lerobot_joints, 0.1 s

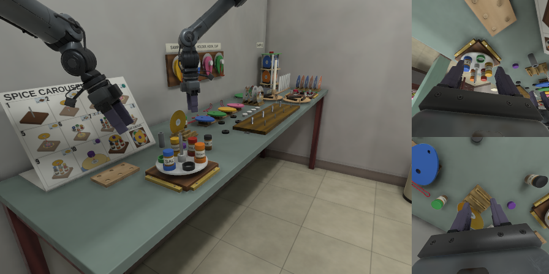R joints 80 47 -122 98 -52 -12 84, 410 -294 912, -1 0 -100, -82 57 1, 44. L joints 65 35 -96 96 -68 5 7, 351 103 954, -34 -29 -89, 64 -77 0, 70. Torso joints 592. Base. Camera -257 527 1164, 55 -76 -35, -81 -58 -3
{"right_j1.pos": 80.2, "right_j2.pos": 47.0, "right_j3.pos": -122.1, "right_j4.pos": 98.5, "right_j5.pos": -52.2, "right_j6.pos": -11.7, "right_j7.pos": 84.2, "right_grip.pos": 47, "left_j1.pos": 65.1, "left_j2.pos": 34.9, "left_j3.pos": -95.7, "left_j4.pos": 95.5, "left_j5.pos": -67.5, "left_j6.pos": 4.6, "left_j7.pos": 7.4, "left_grip.pos": 75, "t1.pos": 592.0, "forward.pos": 0.0, "left.pos": 0.0, "turn_left.pos": 0.0}

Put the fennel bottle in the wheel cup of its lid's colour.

{"right_j1.pos": 80.3, "right_j2.pos": 45.7, "right_j3.pos": -121.6, "right_j4.pos": 89.2, "right_j5.pos": -51.8, "right_j6.pos": -6.5, "right_j7.pos": 76.7, "right_grip.pos": 47, "left_j1.pos": 65.1, "left_j2.pos": 34.9, "left_j3.pos": -95.7, "left_j4.pos": 95.5, "left_j5.pos": -67.6, "left_j6.pos": 4.7, "left_j7.pos": 7.4, "left_grip.pos": 75, "t1.pos": 592.0, "forward.pos": -0.1, "left.pos": 0.1, "turn_left.pos": 0.0}
